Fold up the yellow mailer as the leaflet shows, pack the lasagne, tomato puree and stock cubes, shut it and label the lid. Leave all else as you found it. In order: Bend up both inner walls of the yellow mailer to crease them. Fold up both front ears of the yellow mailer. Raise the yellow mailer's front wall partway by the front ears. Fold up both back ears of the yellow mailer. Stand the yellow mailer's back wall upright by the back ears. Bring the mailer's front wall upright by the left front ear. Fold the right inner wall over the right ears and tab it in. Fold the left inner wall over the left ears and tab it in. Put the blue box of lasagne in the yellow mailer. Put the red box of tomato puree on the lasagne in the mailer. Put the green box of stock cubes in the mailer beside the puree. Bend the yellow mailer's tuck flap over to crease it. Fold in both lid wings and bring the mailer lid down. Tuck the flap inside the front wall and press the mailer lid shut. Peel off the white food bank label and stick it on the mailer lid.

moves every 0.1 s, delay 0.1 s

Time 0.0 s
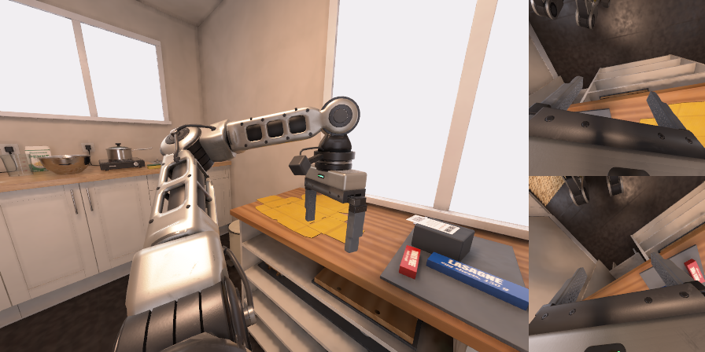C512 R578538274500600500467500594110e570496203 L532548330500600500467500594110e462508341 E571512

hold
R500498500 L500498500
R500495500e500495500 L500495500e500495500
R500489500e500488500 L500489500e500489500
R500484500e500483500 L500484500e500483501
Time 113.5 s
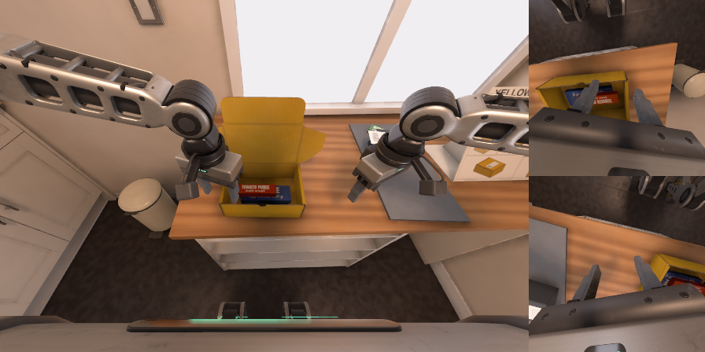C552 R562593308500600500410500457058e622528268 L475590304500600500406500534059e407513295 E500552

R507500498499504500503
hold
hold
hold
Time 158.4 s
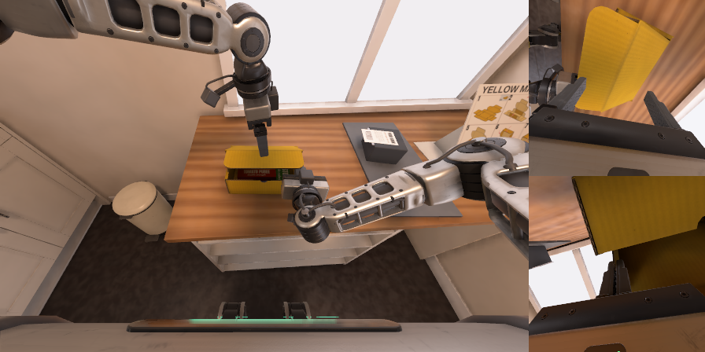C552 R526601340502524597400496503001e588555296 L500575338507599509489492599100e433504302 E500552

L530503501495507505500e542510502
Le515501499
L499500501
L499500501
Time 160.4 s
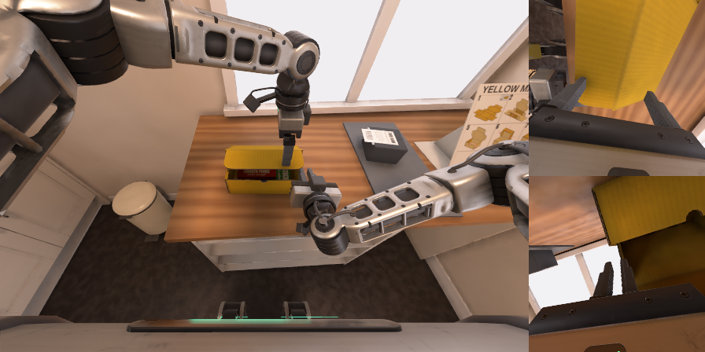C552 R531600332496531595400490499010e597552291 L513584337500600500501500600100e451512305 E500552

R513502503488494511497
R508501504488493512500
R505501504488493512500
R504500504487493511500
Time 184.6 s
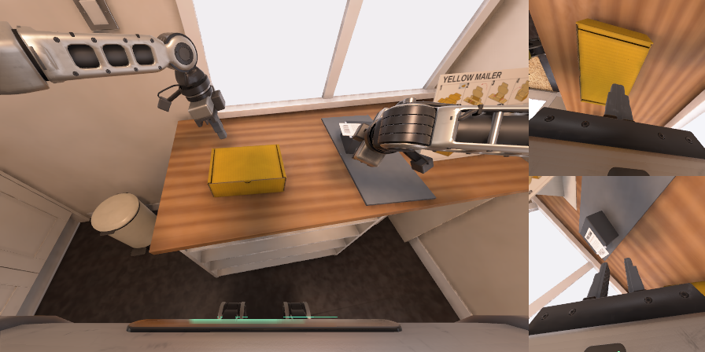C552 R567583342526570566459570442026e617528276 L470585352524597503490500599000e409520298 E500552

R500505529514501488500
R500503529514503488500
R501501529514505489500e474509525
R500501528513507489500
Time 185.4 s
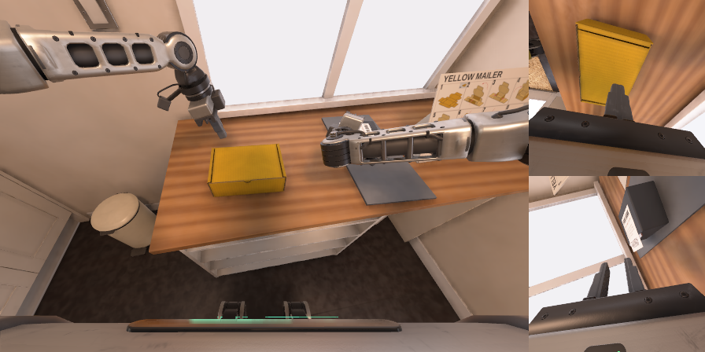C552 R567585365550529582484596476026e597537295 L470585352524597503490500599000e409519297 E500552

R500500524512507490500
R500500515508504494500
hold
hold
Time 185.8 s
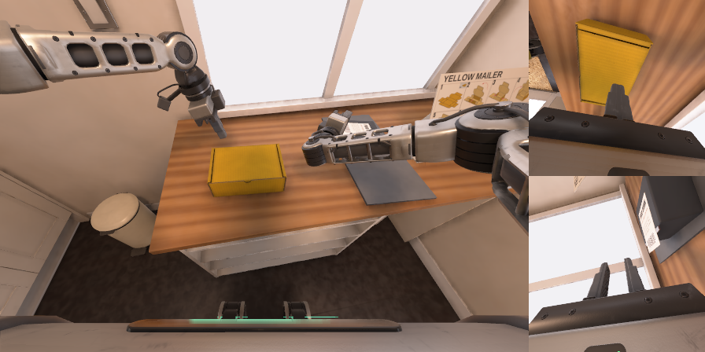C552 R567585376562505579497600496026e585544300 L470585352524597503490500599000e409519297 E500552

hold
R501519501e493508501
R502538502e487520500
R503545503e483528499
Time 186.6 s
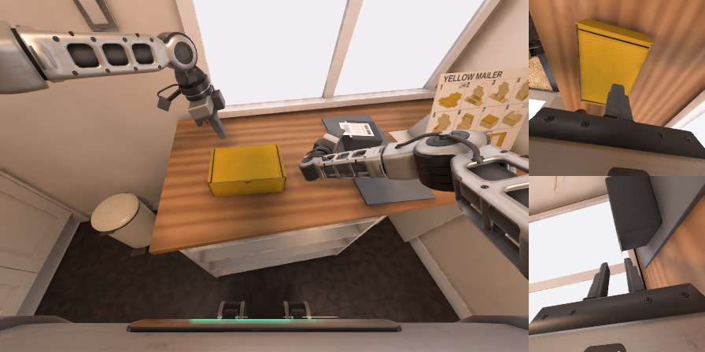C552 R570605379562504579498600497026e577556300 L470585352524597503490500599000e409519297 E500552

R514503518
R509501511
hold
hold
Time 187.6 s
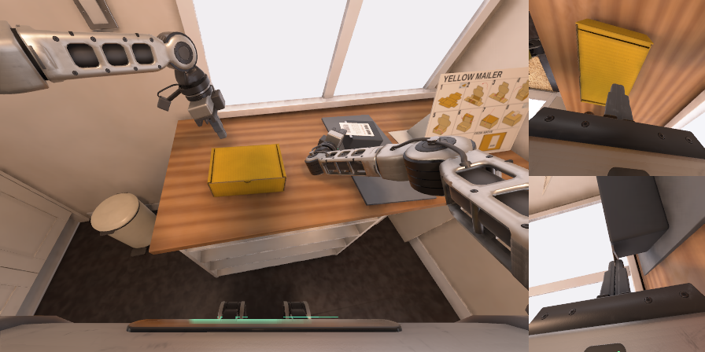C552 R575607386562504579498600497000e575558300 L470585352524597503490500599000e409519297 E500552

hold
hold
R500494500
R500486500
R500474500
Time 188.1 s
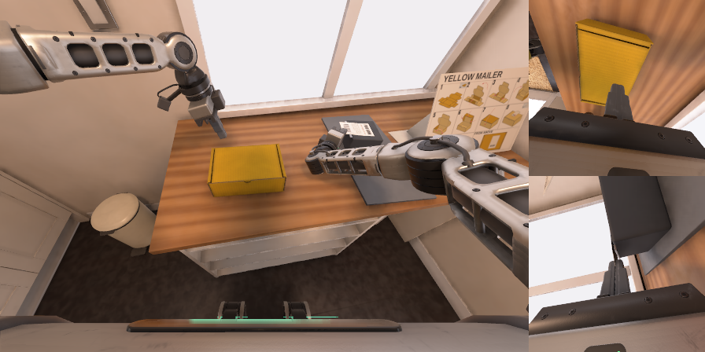C552 R575605386562504579498600497000e575557300 L470585352524597502490500599000e409519297 E500552

R498467500500499500500e516475503
R494465497499496500500e519471502
R488468494499491501500
R482478491499487501500
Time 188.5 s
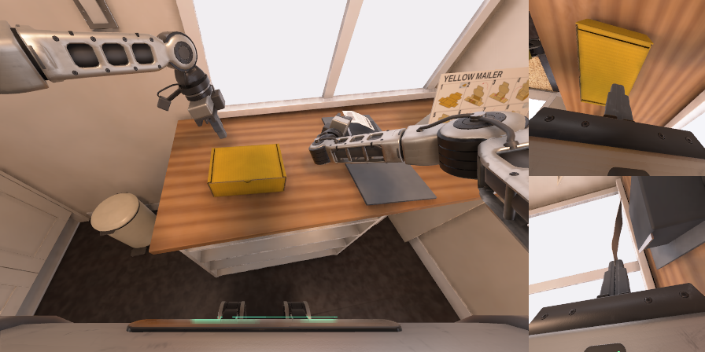C552 R573592385558505581497600495000e582547301 L470585352524597502490500599000e409519297 E500552

R477489489498483501500
R474496488497482501500
R475499488498482501500
R474500487498482502500
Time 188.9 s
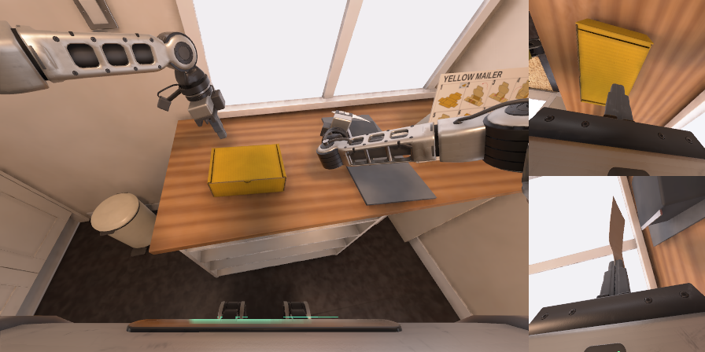C552 R563587380536509593497600491000e592540298 L470585352524597503490500599000e409519297 E500552

R474500486498482502500
R474499486498482501500e515499490
R474500486498482501500
R474500486497481502500
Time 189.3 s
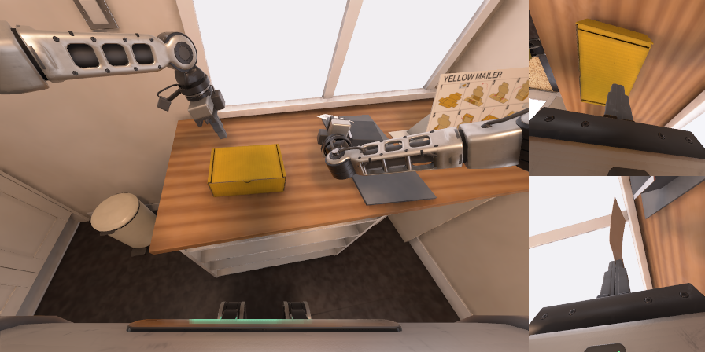C552 R552587374509513599498599487000e598538294 L470585352524597503490500599000e409519297 E500552

R474500486497481502500
R474500485498482501500e513502489
R474500484498482501500
R474499484498482502500
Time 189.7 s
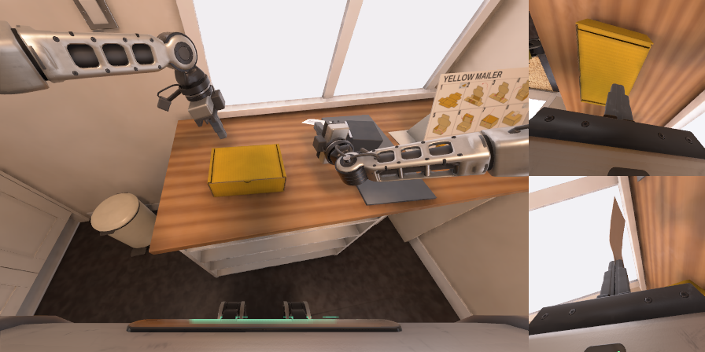C552 R540587368481516597500599483000e604537290 L470585352524597502490500599000e409519297 E500552

R474499484498482502500
R474500483497482501500
R474500483497481501500
R474499483498481502500
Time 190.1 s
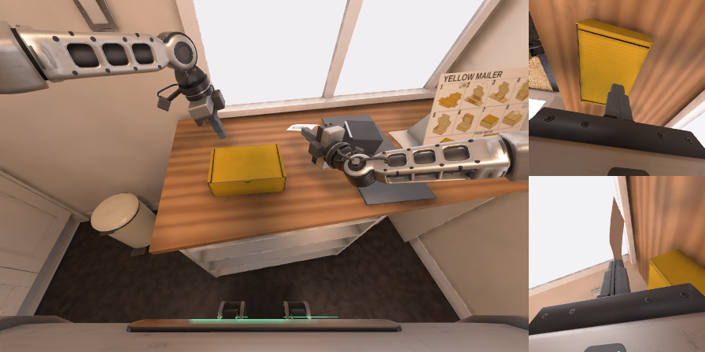C552 R530587361459519589502598480000e608536287 L470585352524597503490500599000e409519297 E500552

R475499483498482502500e503500497
R475499482497482502500e501499499
R475499482497482501500e502505497
R474500481498482501500e501511497
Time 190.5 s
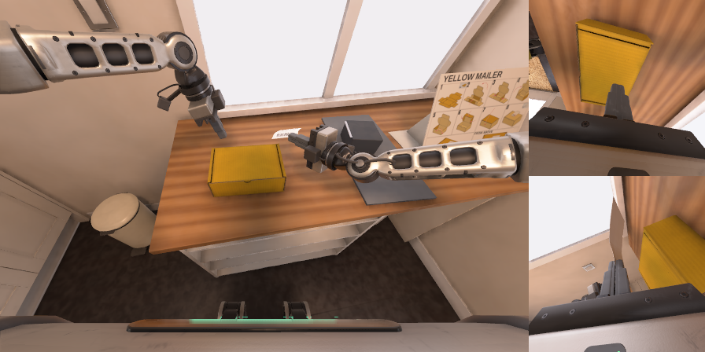C552 R518586352433521571506597477000e609536285 L470585352524597503490500599000e409519297 E500552

R473501479498482502500e500512498
R470503478498484501500
R468505477498486501500
R468507477499491501500
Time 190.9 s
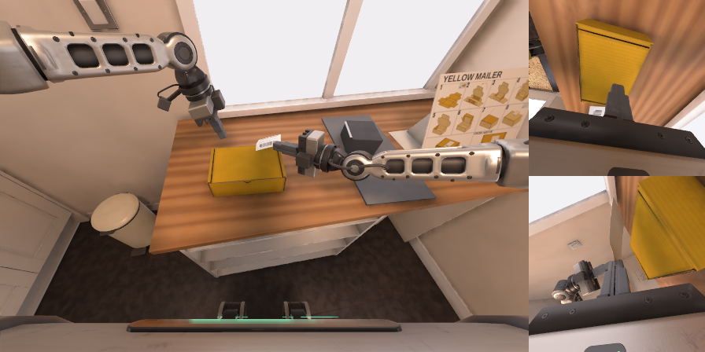C552 R505587343417522551510597476000e608541285 L470585352524597503490500599000e409519297 E500552

R473509480
R483506488
hold
hold
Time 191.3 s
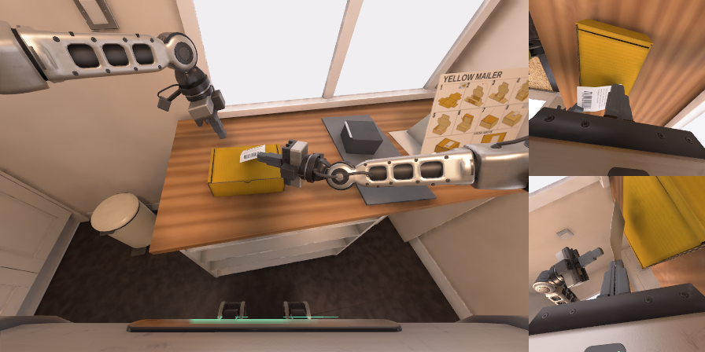C552 R496590337414521547511596476000e603545289 L470585352524597503490500599000e409519297 E500552

hold
R500509499 L519512497
R500518499e496511500 L538524494
R501523500e495513500 L543530493
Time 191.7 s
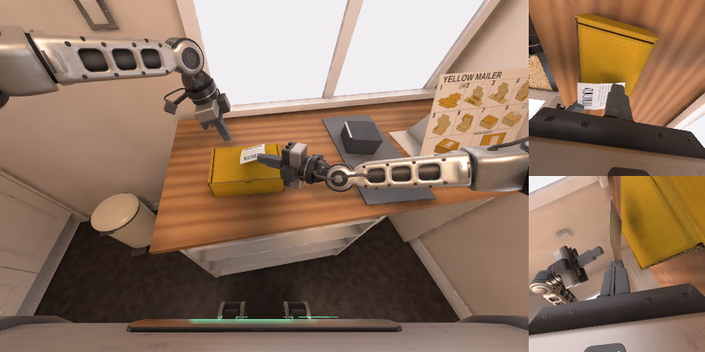C552 R496593336414522547511596476000e603546289 L476589351524597502490500599000e411520299 E500552

R501522500 L537530494
R500522499 L526531496
R500520499 L515530499e516514506
R500512500 L506524501
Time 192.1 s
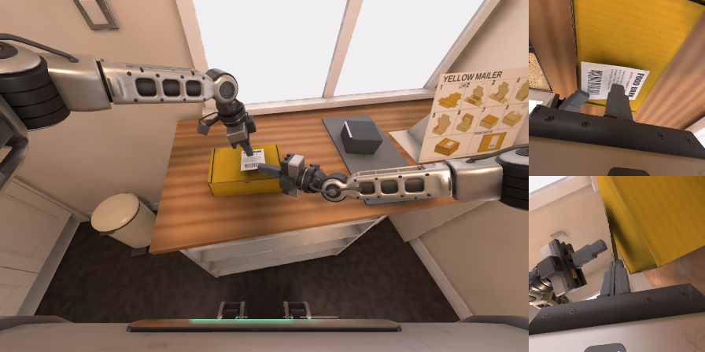C552 R496601336414521547511597476000e601552288 L489600349524597502490500599000e422527304 E500552

R500504500 L502517500
L501509500
L500503500
hold
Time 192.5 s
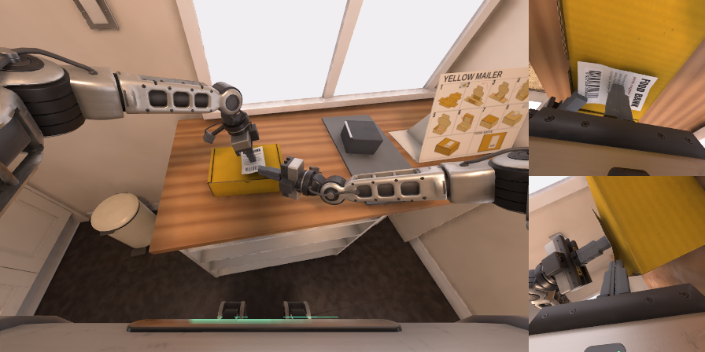C552 R496604336415522547511596476000e600554289 L491607349524597503490500599000e425530305 E500552

hold
R499496499
R499493500500499500514
hold
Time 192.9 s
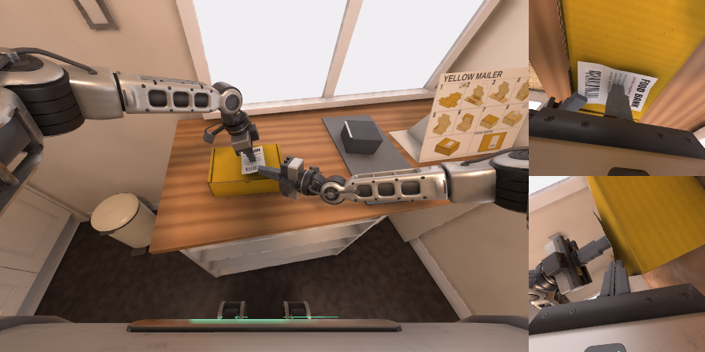C552 R496604336415522547511596476000e600553288 L491607349524597503490500599000e425530305 E500552

hold
R501500499
R502500499
R510499495
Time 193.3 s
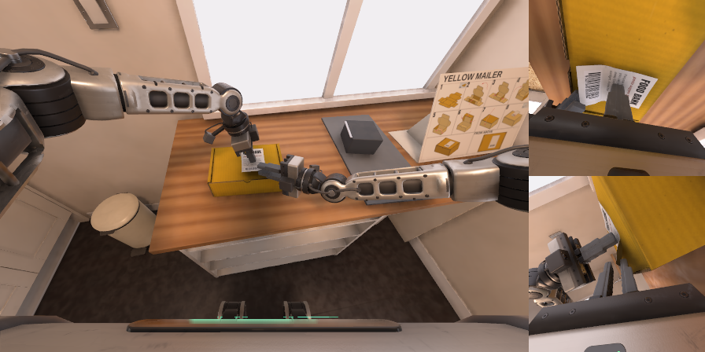C552 R496602336414522547511596476014e600552289 L491608349524597503490500599000e425530305 E500552

R519497490
R527493488
R532489489500500501503e524482482
R537484492
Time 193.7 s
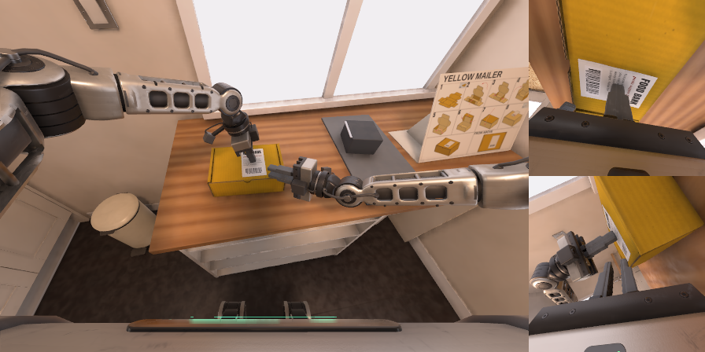C552 R505600332414522547511596476014e607550284 L491608349524597503490500599000e425530305 E500552

R540479495500500500507
R542477495
R539479495500500500506
R524487497
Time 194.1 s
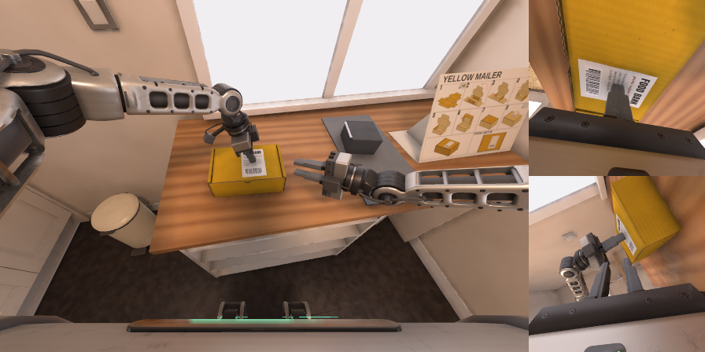C552 R523591329415522547511596476030e618539273 L491608349524597503490500599000e425530305 E500552

hold
hold
hold
hold
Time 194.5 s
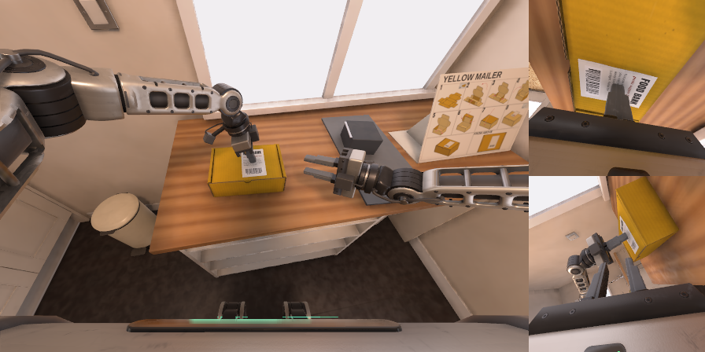C552 R527589329414521547511596476030e621534269 L491608349524597503490500599000e425530305 E500552

L499496500
L500491497
L502490480
L503496465
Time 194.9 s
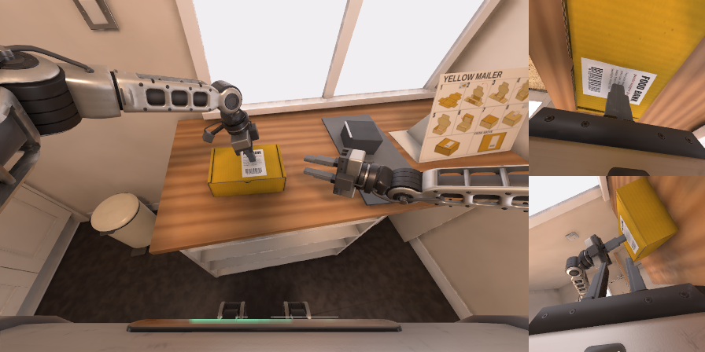C552 R527589329414521547511596476030e621534269 L491606347524597503490500599000e424529304 E500552

L502506473
L501512490e500502500
L500509499e502503501
Le501499500
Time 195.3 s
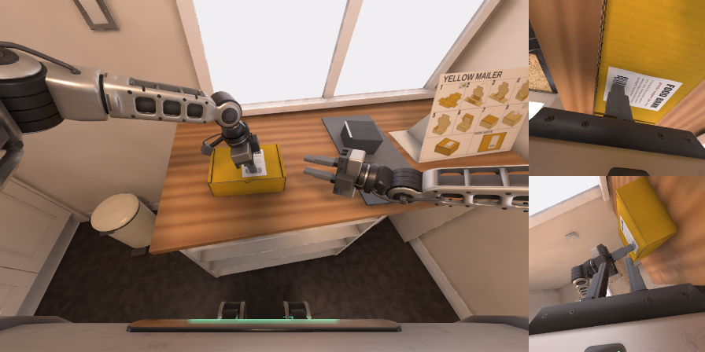C552 R527589329414521547511596476030e621534269 L491608338524597503490500599000e420528303 E500552

L499496500
L499492503
L499491519
L497496532
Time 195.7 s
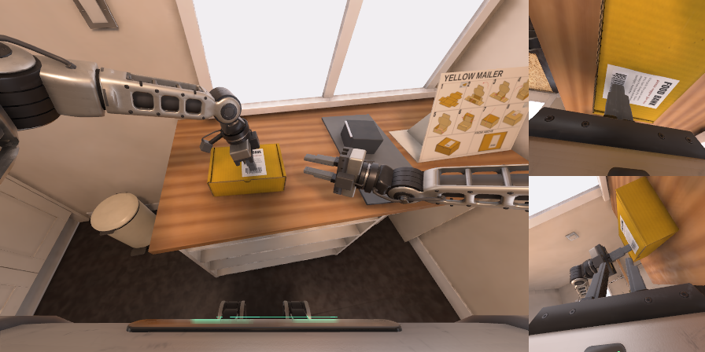C552 R527589329414521547511596476030e621534269 L491605340524597503490500599000e420526303 E500552

L498505524
L499511509
L500508501
L500502500
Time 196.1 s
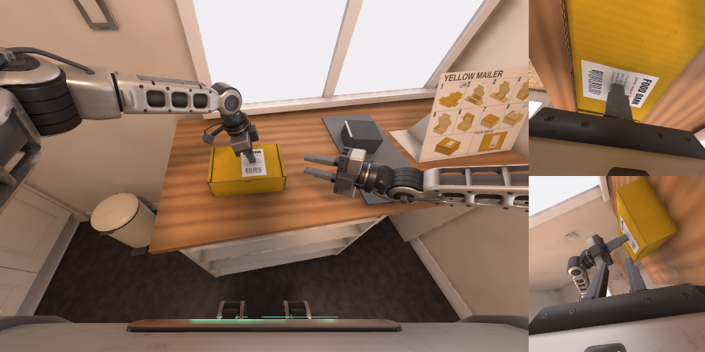C552 R527589329414521547511596476030e621534269 L490607348524597502490500599000e424530304 E500552

L500497500
L500493503
R500500500 L499492518
L497495532e517505504
